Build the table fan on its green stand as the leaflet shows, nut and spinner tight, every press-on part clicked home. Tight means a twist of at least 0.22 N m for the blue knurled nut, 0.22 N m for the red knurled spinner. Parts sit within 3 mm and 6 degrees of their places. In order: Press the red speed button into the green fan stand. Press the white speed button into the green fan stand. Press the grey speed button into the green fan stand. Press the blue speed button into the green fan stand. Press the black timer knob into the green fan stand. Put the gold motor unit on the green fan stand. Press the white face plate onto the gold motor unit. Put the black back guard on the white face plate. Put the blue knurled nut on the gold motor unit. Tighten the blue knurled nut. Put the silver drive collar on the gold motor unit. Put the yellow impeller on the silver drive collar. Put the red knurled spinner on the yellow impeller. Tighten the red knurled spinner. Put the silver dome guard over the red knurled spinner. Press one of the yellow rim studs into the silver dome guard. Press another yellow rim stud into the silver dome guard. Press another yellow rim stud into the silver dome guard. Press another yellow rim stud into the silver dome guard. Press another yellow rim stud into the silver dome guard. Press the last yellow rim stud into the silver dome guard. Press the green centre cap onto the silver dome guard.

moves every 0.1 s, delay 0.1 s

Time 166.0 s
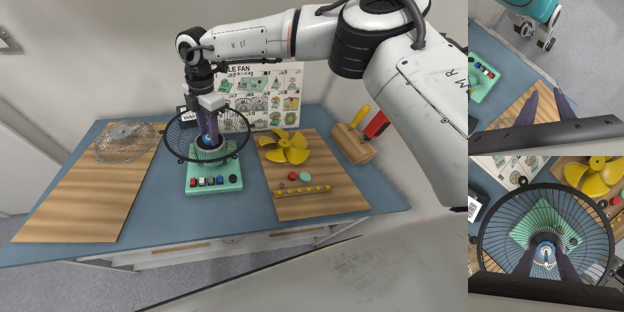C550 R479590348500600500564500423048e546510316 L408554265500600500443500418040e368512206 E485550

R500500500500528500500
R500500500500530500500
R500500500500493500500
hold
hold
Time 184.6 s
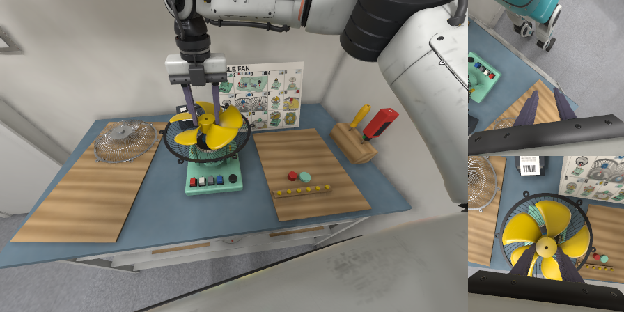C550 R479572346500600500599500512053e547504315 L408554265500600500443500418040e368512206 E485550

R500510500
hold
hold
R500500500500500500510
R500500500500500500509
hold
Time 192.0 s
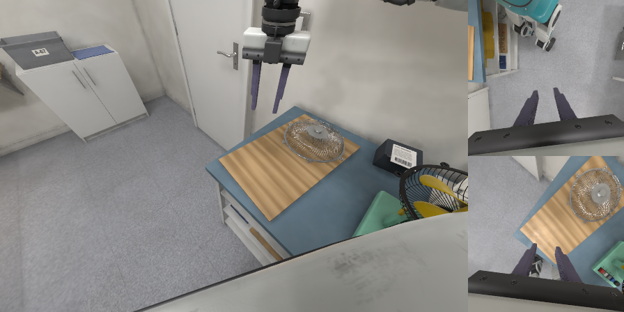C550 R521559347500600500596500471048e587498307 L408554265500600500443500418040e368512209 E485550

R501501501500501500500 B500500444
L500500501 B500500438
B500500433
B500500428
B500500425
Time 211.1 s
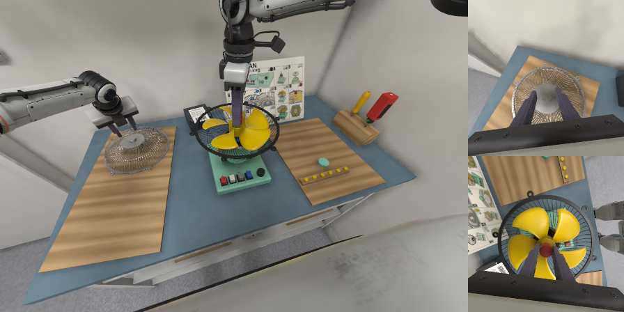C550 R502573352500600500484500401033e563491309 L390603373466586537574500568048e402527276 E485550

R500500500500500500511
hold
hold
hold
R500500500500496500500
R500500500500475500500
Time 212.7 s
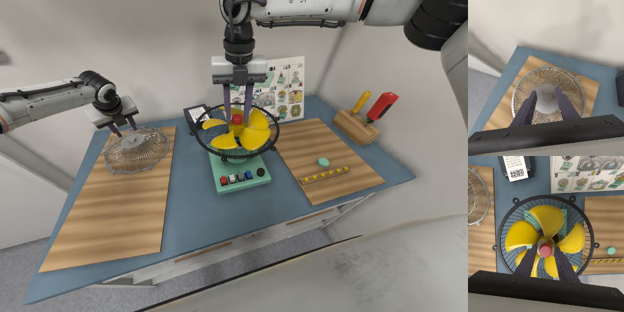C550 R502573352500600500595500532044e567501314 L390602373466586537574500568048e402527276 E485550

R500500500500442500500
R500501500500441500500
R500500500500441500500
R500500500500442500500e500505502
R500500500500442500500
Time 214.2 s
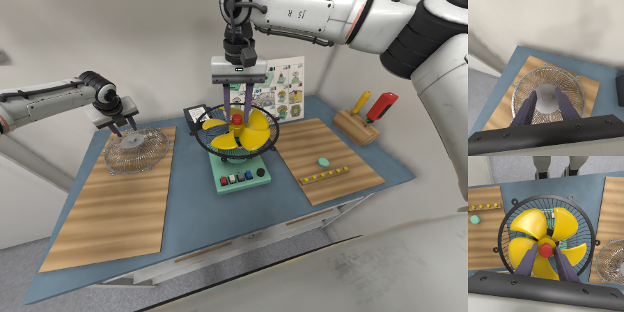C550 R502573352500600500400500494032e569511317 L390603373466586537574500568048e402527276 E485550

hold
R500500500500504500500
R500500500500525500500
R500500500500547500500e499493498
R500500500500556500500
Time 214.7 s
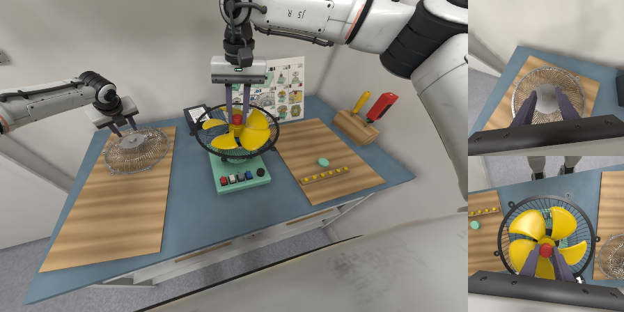C550 R502573352500600500401500511031e569511317 L390603373466586537574500568048e402527276 E485550

R500500500500558500500
R500500500500559500500
R500500500500559500500e499492498
R500500500500558500500
R500500500500558500500
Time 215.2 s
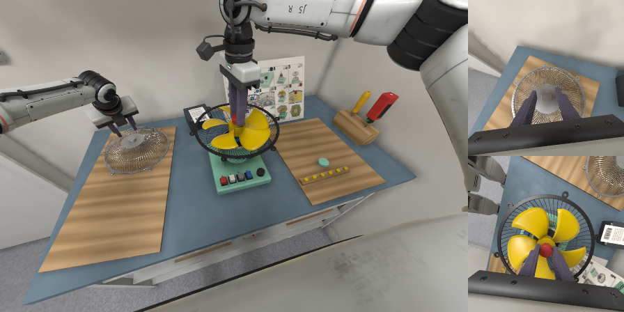C550 R502573352500600500465500594031e568507316 L390602373466586537574500568048e402527276 E485550

R500500500500558500500
R500500500500558500500e498491497
R500500500500559500500
R500500500500559500500
R500500500500558500500
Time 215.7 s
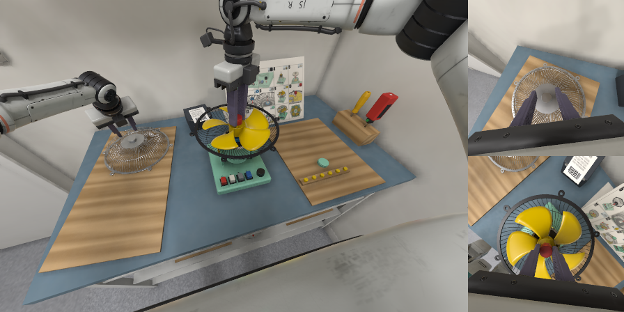C550 R502573352500600500569500573031e568503315 L389603373466586537573500568048e402527276 E485550

R500500500500558500500e498491496
R500500500500559501500
R500500500500559500500
R500500501500558500500e496489495
R500500501500558501500
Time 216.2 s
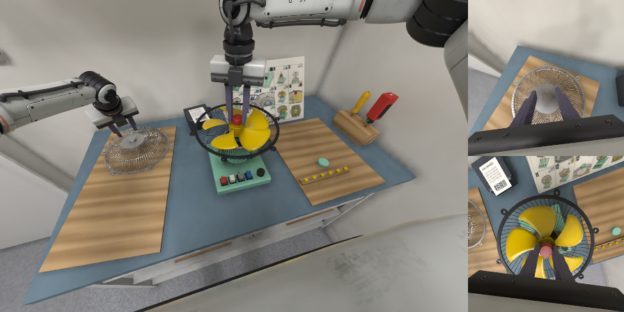C550 R502573352500600500595500469031e566499313 L390603373466586537574500568048e402527276 E485550

R500500500500559500500
R500500500500559500500
R500500500500558500500
R500500500500554500500e493488493
R501500500500534500500
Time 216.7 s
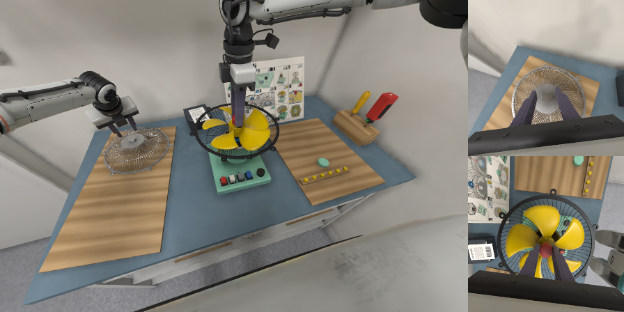C550 R502574352500600500514500401031e564493310 L390603373466586537574500568048e402527276 E485550

hold
hold
R500500500500500500500
hold
R500500500500500500513
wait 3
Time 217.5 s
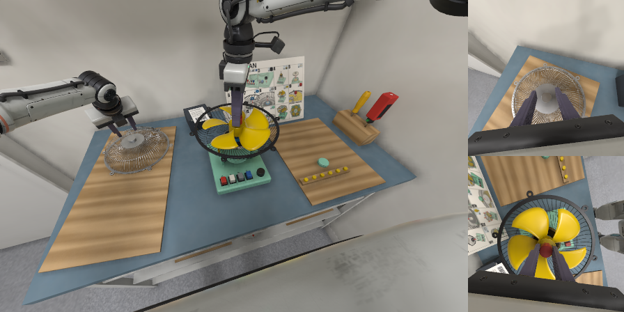C550 R502573352500600500484500401031e562491309 L390602373466586537574500568048e402527276 E485550

hold
hold
R500500500500496500500
R500500500500475500500
R500500500500453500500
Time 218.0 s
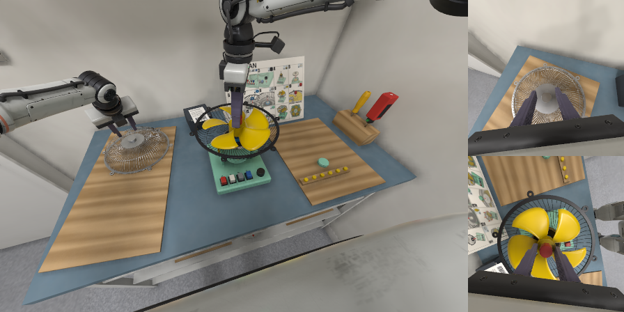C550 R502573352500600500492500400044e563492310 L390602373466586537573500568048e402527276 E485550

R501501501500444500500
R500500501500442500500
R500500500501441500500
R500500500501442500500
R500500500500442500500
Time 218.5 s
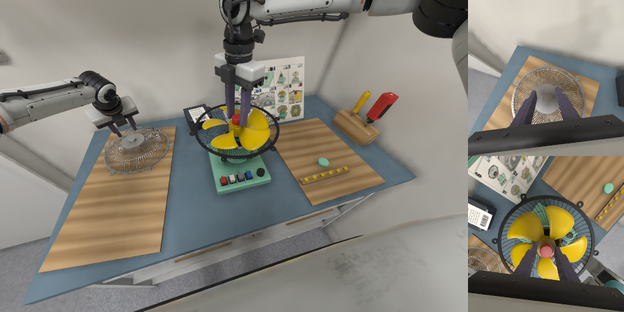C550 R502573352500600500584500446044e566498313 L390603373466586537574500568048e402527276 E485550

R500500500500442500500e502507503
R500500500500442500500
R500500500500441500500
R500501500500441500500
R500501500500442500500
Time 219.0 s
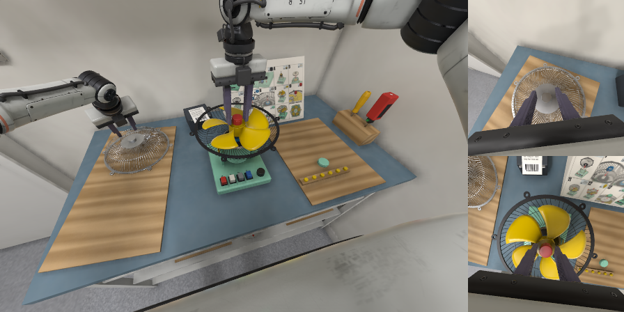C550 R502573352500600500585500552044e567503315 L390602373466586537574500568048e402527276 E485550

R500500500500442500500e502505502
R500500500500442500500
R500500500500442500500
R500500500500441500500
R500500500500441500500
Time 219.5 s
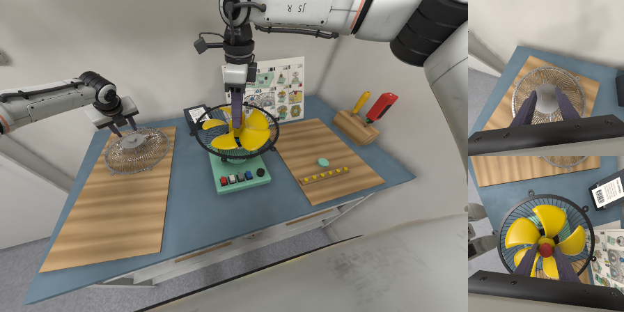C550 R502574352500600500491500600044e568507316 L389603373466586537573500568048e402527276 E485550

R500500499500442500500e501504501
R500500500500442500500
R500500500500442500500
R500500500500442500500
R500500500500445500476
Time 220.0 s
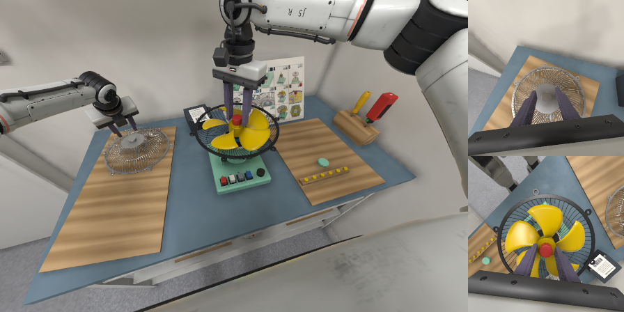C550 R503574352500600500406500535044e569511317 L390603373466586537574500568048e402527276 E485550

R500500501500466500500
hold
hold
R500500499500500500500
hold
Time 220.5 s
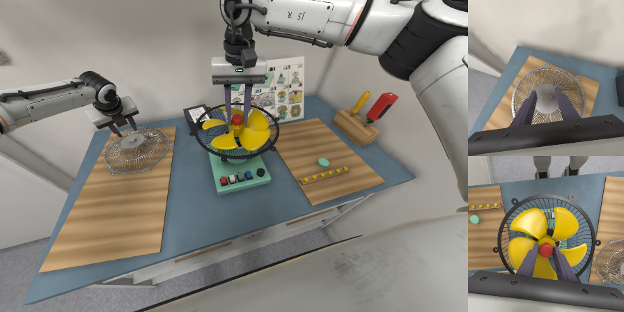C550 R502574352500600500400500495032e569512317 L390603373466586537574500568048e402527276 E485550

R500500500500504500500
R500500500500525500500e500494498
R500500500500547500500
R500500499500556500500
R500500499500558500500
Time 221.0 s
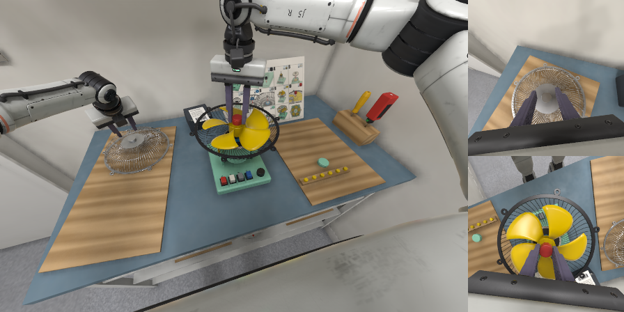C550 R502574352500600500409500541031e569509317 L390603373466586537574500568048e402527276 E485550

R500500500500559500500
R500500500499559500500e498492498
R500500500499558500500
R500500500500558500500
R499500500500558500500
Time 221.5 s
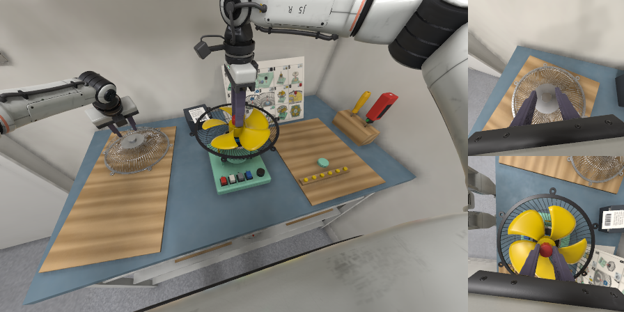C550 R503574352500600500486500599031e568507316 L389603373466586537573500568048e402527276 E485550

R499500500500559500500
R500500500500559500500e498491497
R500500501500558500500
R500500501500558500500
R500500501500559500500e498491496
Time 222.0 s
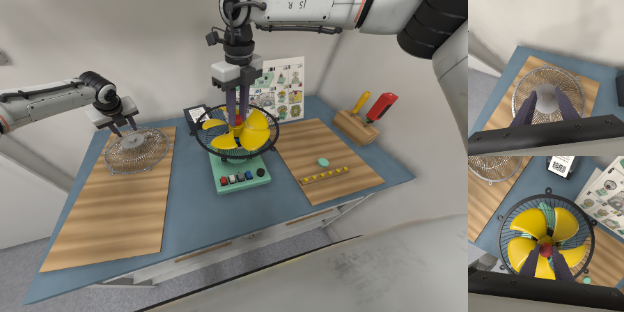C550 R502574352500600500583500556031e567503315 L389603373466586537573500568048e402527276 E485550

R500500501500559500500
R500500501500558500500
R500500501500558500500
R500500501500559500500e496488494
R500500501500559500500
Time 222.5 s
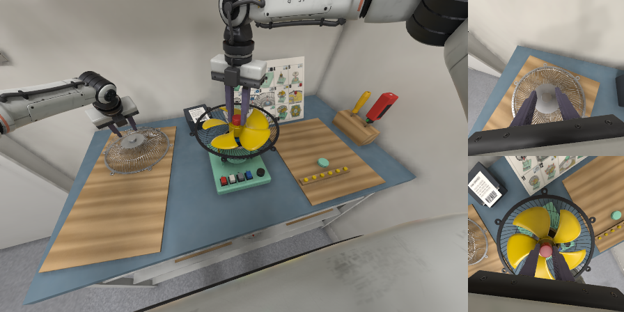C550 R502574352500600500586500449031e566498313 L390603373466586537574500568048e402527276 E485550

R501500501501558500500
R501500500501558500500
R501500501500555500500
R501500501500534500500
hold
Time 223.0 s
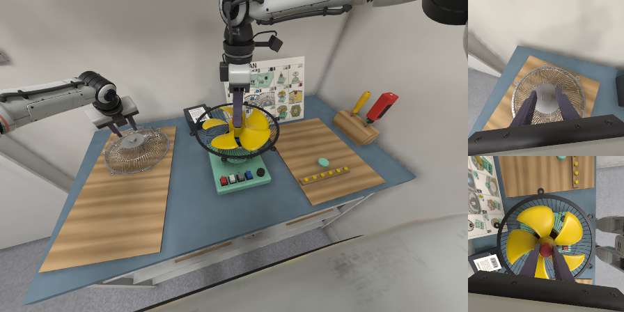C550 R502574352500600499488499401031e563492310 L390603373466586537574500568048e402527276 E485550

R501500500
R501500500501500500500
hold
hold
R501500501500500500513
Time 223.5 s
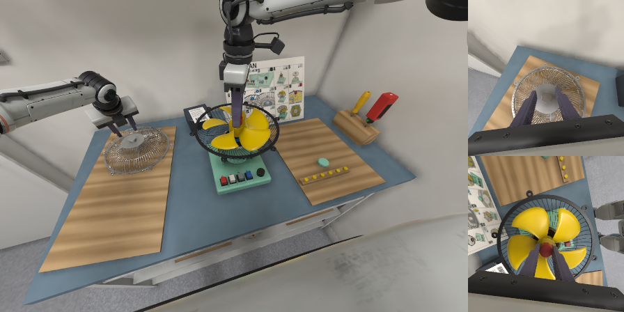C550 R502574352500600500484500401031e563492310 L390603373466586537574500568048e402527276 E485550

hold
hold
hold
hold
hold
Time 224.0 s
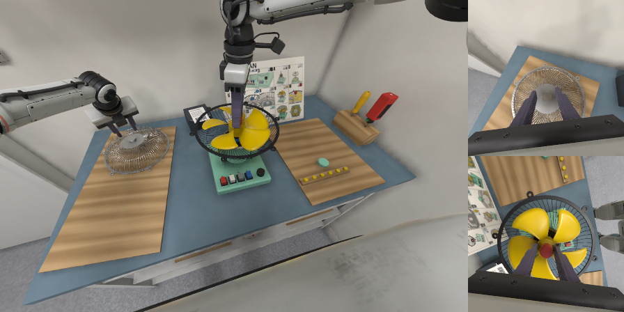C550 R503574352500600500484500401044e563492310 L389603373466586537573500568048e402527276 E485550

R499500500500496500500
R499500500500476500500
R500500499500455500500
R501500500500447500500
R500501500500445500500e503507503
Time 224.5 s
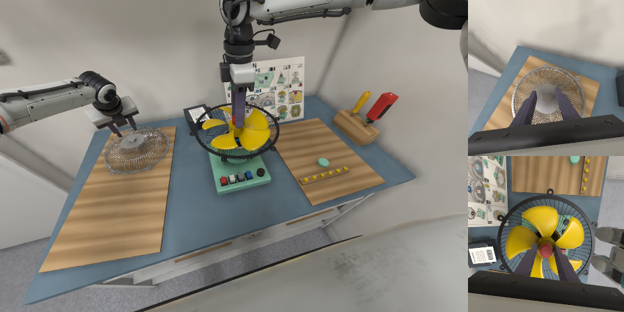C550 R502574352500600500539500408044e565495311 L389603373466586537574500568048e402527276 E485550

R500500500501444500500
R499500500501444500500
R500500500500445500500
R500500500500445500500
R500500500500445500500
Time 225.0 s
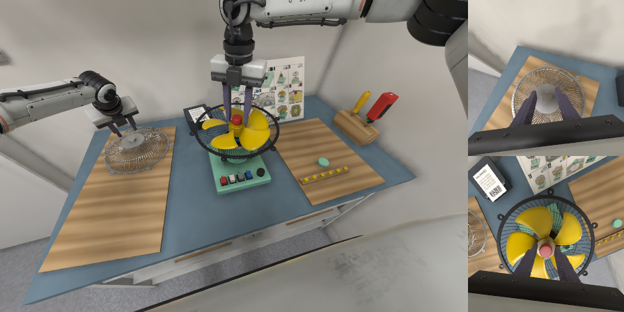C550 R502573352500600500600500490044e567500313 L390602373466586537574500568048e402527276 E485550

R500501500500445500500
R500500500500444500500e502506502
R500500500500444500500
R500500500500445500500
R500501500500445500500
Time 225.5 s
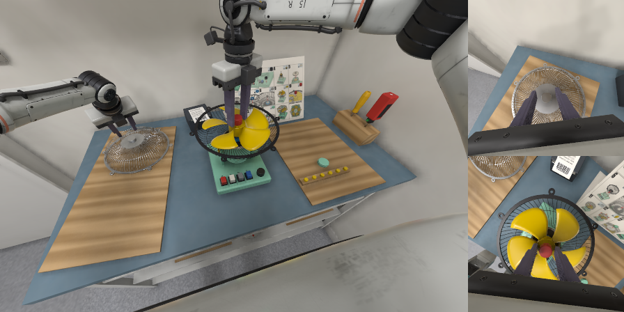C550 R502573352500600500565500576044e568503315 L390602373466586537574500568048e402527276 E485550

R500500500500444500500
R500500500500444500500e501503501
R500500500500445500500
R500500500500445500500
R500500500500445500500
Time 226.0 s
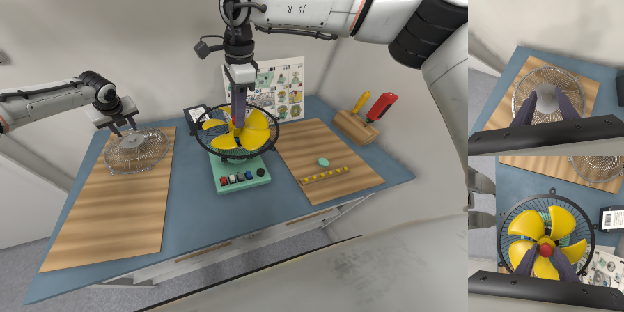C550 R502574352500600500465500594044e568507316 L389603373466586537573500568048e402527276 E485550

R500500500500444500500
R500500500500444500500
R500500500500445500500
R500500500500445500500e499503501
R500500500500444500500
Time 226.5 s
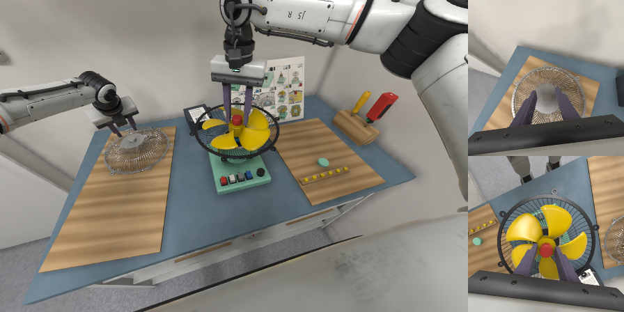C550 R502574352500600500400500505044e569511317 L390603373466586537574500568048e402527276 E485550

R500500500500444500500
R500500500500449500476
R500500500500469500500
R500500500501489500500
hold
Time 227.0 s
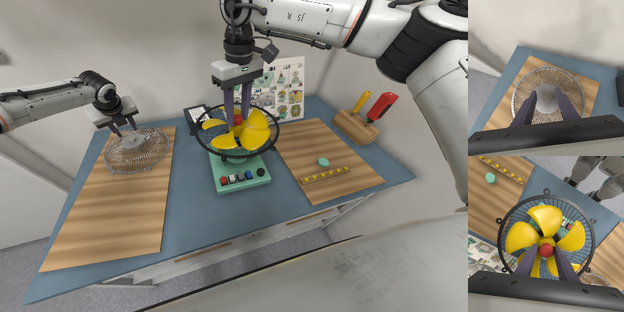C550 R502573352500600500421500438043e569513318 L390602373466586537574500568048e402527276 E485550

hold
hold
R500500500500504500500 L500502500
R500500500500525500500 L500510499500503500500
R500500500500547500500e499493499 L500518499499506500500
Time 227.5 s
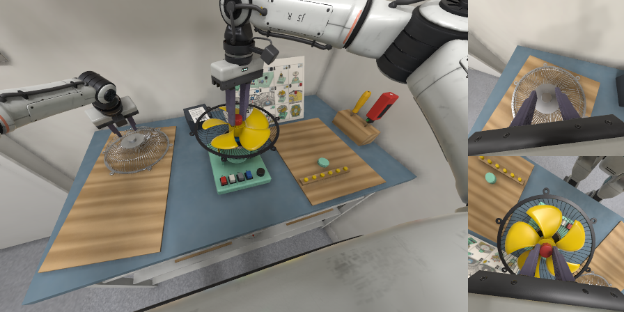C550 R502574352500600500413500452032e569513318 L389604373467586538575500566048e402528275 E485550

R500500500499557500500 L499521499
R500500500499559500500 L500518499500502500500
R500500500500558500500 L500511500
R500500500500558500500e499493498
R500500500500559500500 L500500500
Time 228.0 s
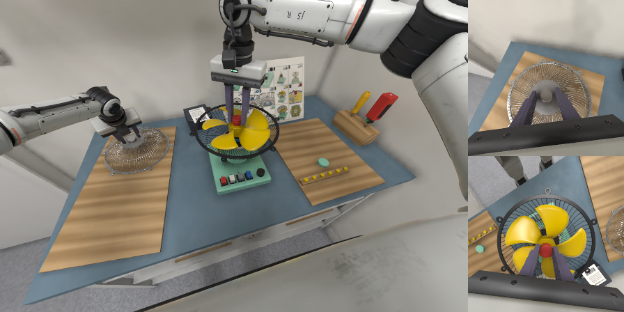C550 R502574352500600500417500556032e569510317 L389612373468587538578500563048e402532275 E485550

R500500500500559500500
R500500500500558500500
R500500500500558500500e499491497
R500500500500559500500
R500500500500559500500
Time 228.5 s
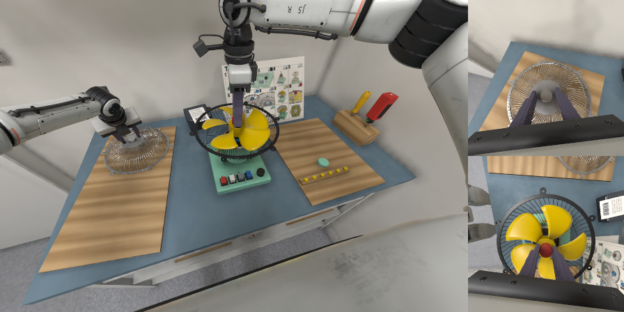C550 R502574352500600500515500599032e568506316 L389612373468587539578500563048e401532275 E485550

R500500501500558500500
R500500500500558500500
R500500500500559500500e499490496
R500500501500559500500
R500500501500558500500
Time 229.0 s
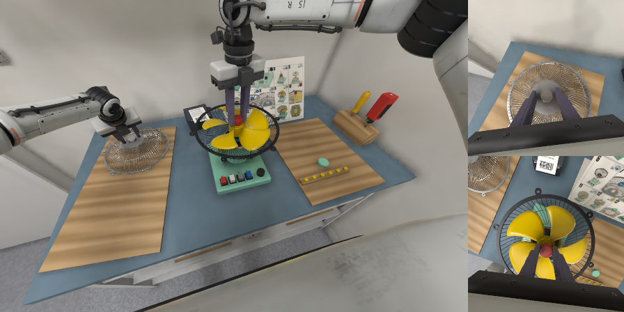C550 R502574352500600500596500529032e567502314 L389612373468587539578500563048e401532275 E485550

R500500500500554500500
R500500500500534500500
hold
R501500501500502500500
hold
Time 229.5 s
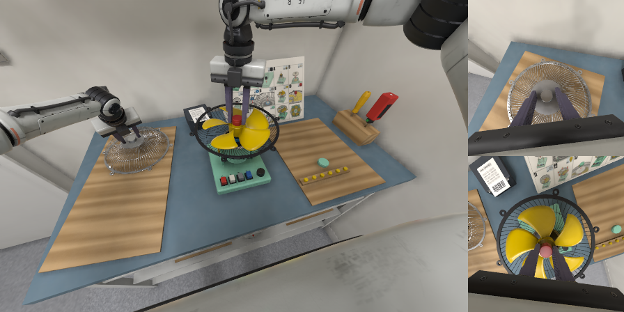C550 R502574352500600500597500477032e566500314 L389612373468587538578500563048e401532275 E485550

hold
R500500500500512500500
R500500500500524500500
R500500500500527500500
R500500500500527500500e498492496
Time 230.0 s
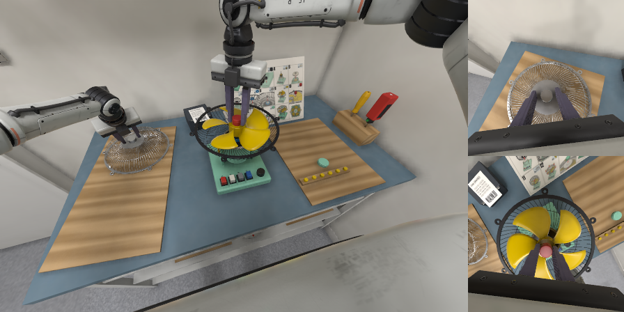C550 R502574352500600500589500455032e566499313 L389612373468587539578500563048e401532275 E485550

R500500500500528500500
R500500501500528500500
R501500501500528500500
R501500501501528500500
R500500500500528500500
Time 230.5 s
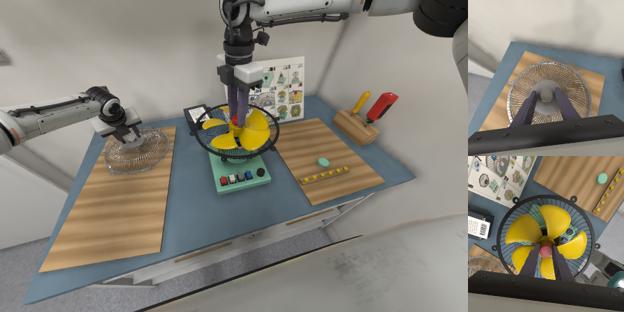C550 R502574352500600500550500413032e565495312 L389612373468587538578500563048e401532275 E485550

R500500500500527500500
R500500500500521500500
R500500500500514500500
R500500500500499500500
hold
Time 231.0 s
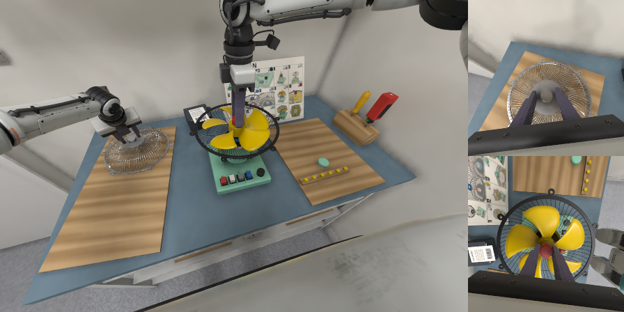C550 R502574352500600500524500403031e564494311 L389612373468587539578500563048e401532275 E485550

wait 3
R500500500500499500513 L500500500500500500471
hold
hold
R500500500500500500500
hold
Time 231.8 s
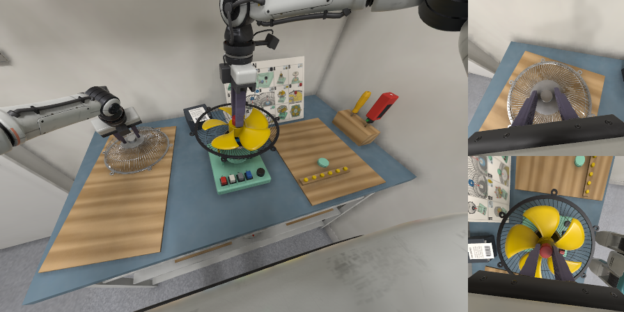C550 R503574352500600500527500404031e564494311 L389612373468587538578500563033e401532275 E485550

hold
hold
hold
R500487500 L500488500
R504475500500500500482 L501473500
R524476497500499500500 L503457499500501500500
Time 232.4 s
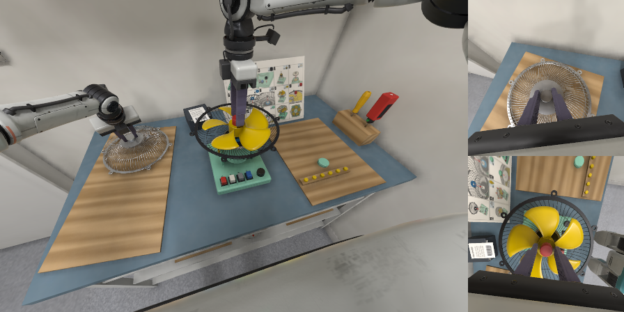C550 R503570352500600500526500404044e565494310 L389608373468587538578500563030e401531275 E485550

R546485495500498500500 L507448498500502500500
R558497495500498500500 L513443498500503500500e496469492
R561507494499498500500 L517445496500504500500e498469493
R561513494499498499500e554518487 L522448494500505500500e499472492
R561516495500498499500e552524486 L528451492500507500500e500475492
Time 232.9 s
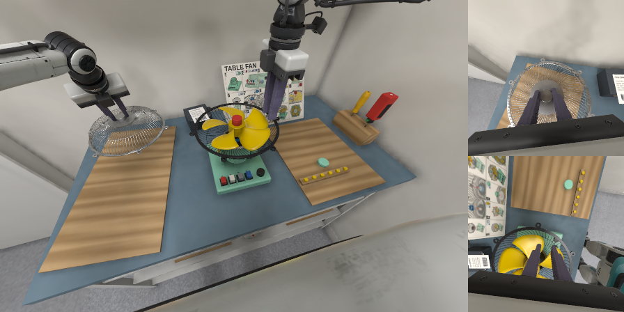C550 R533568349499600500530500405026e592495303 L397577371471587541582500558030e398514271 E485550

R561518495500497499500e550529483 L535455491500509500500e501477492
R561519494 L539460489500510500500e502478493
R559520494499498500500 L543466488500511500500e503480494
R559521495500498500500e537533476 L547471487500512500500
R559523495500498499500 L551477486499513499500
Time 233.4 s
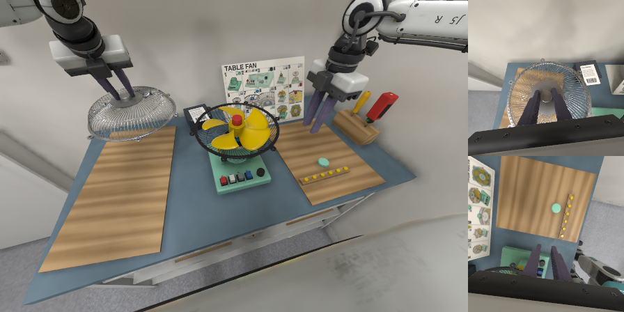C550 R563577347499600500534500406026e613507293 L417558366478586545591500542030e399504267 E485550

R559525494500498499500 L552481486499514500500
R556526495500498499500 L553485486500514500500
R555528495500498499500 L554488486500514499500e511490502
R554532495500498499500 L554490485500514499500
R551536496500498499500 L555491485500514500500
